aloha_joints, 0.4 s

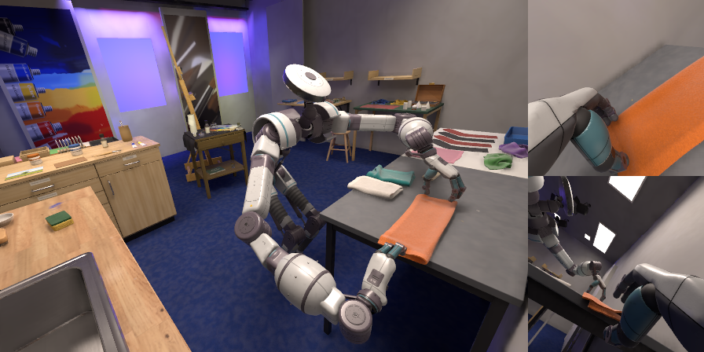R joints 77 46 -38 62 160 -89 -95, 768 -302 803, 0 92 -40, 0 40 92, 62, tips 21 17 153, 30 99 154, 6 99 154. L joints 116 54 -80 119 50 -78 67, 748 168 851, 3 -1 -100, -100 0 -3, 70, tips 21 -13 153, 30 -103 155, 5 -104 155. Torso joints 281. Base. Camera 989 -964 1407, -72 56 -41, 64 76 -8
[2.017, 0.934, -1.391, 2.084, 0.875, -1.364, 1.177, 0.59, 0.021, -0.013, 0.153, 0.030, -0.103, 0.155, 0.005, -0.104, 0.155, 1.342, 0.798, -0.655, 1.083, 2.789, -1.547, -1.661, 0.52, 0.021, 0.017, 0.153, 0.030, 0.099, 0.154, 0.006, 0.099, 0.154, 0.281, 0.000, 0.000, 0.000]

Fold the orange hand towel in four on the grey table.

[2.009, 1.074, -1.367, 2.142, 0.898, -1.170, 0.998, 0.59, 0.021, -0.013, 0.153, 0.030, -0.102, 0.155, 0.006, -0.103, 0.155, 1.263, 0.706, -0.498, 1.115, 2.699, -1.536, -1.611, 0.52, 0.021, 0.017, 0.153, 0.030, 0.099, 0.154, 0.006, 0.099, 0.154, 0.280, 0.000, 0.000, 0.000]
